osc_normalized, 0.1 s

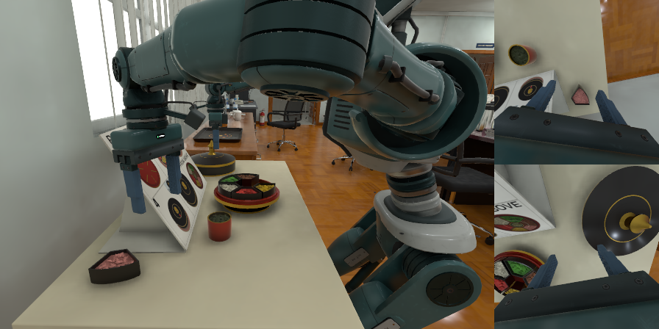R 538 -244 143, -1 1 -100, 31 -95 -1, 76. L 456 309 172, -6 1 -100, 23 97 0, 76. Base. Camera 218 682 359, 20 -94 -29, -98 -21 1

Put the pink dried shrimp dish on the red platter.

[0.000, 0.000, 0.000, 0.000, 0.000, 0.000, -0.39, 0.120, 0.066, -0.082, 0.003, 0.032, 0.175, -0.39, 0.000, 0.000, 0.000]
